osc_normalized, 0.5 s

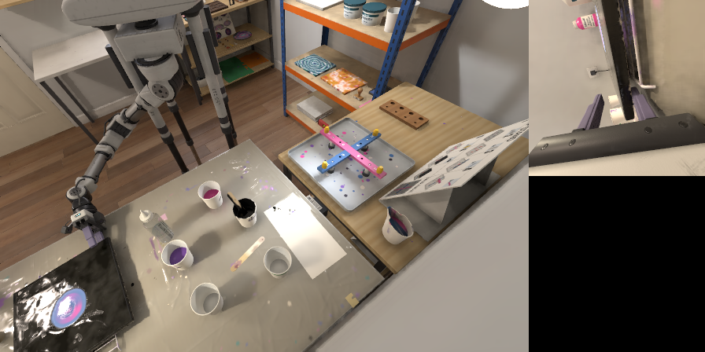R 739 -281 45, 87 46 -16, -15 -7 -99, 48. Base. Camera 1125 299 774, -61 1 -79, 14 99 -9

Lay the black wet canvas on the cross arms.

[-0.001, 0.001, 0.002, 0.000, 0.000, 0.000, 0.98, 0.000, 0.000, 0.000]
